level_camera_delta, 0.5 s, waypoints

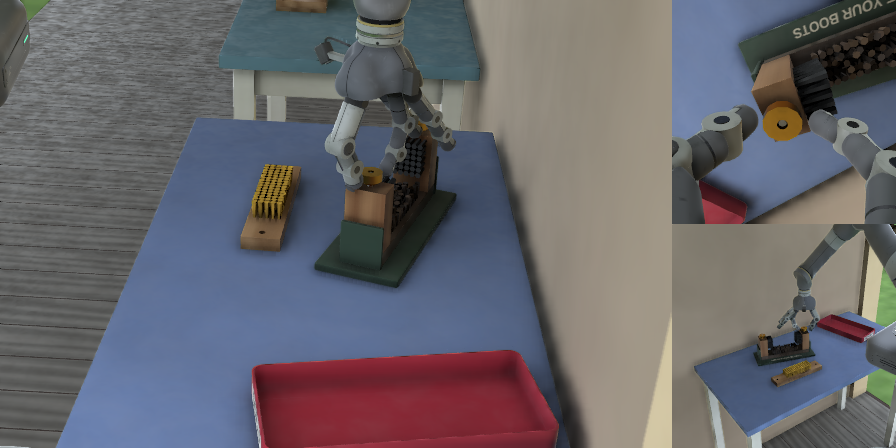R 70 578 1289, 0 100 0, 70 0 72, 41, tips 0 -33 176, 30 124 158, 0 31 178, -30 124 158. Camera 729, 2 46 89, 100 -4 0

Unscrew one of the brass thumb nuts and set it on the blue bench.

R501499498500633500501t500500500i500501500m500500500r500500500
